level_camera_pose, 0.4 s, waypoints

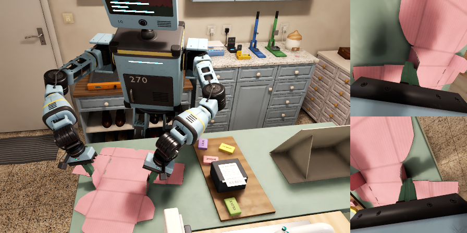R -330 821 750, 32 95 -4, -94 32 12, 0. L -82 819 717, -33 94 5, -94 -33 11, 0. Base. Camera 870, 1 57 82, 100 -2 0
R417705437532595496406532512000 L479705429467594505406467511000 B500500500

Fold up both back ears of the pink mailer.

R428709436528596497405528513000 L469709431471596504405471512000
